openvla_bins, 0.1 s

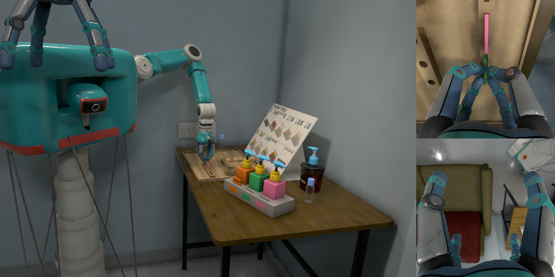R -193 -105 396, -3 97 26, 54 -20 82, 126, tips 0 -73 123, 72 0 123, 0 72 123, -72 0 123. L -14 87 1323, -3 96 26, -50 21 -84, 11, tips 0 11 124, 14 0 123, 0 -13 123, -13 0 123. Base. Camera 1222, 3 -97 -26

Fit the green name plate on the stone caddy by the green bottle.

128 128 128 128 128 128 255 128 128 128 128 128 128 128 128 128 128 128 128 128 130 129 128 128 128 0 128 126 126 125 128 126 128 131 126 131 128 126 128 128 128
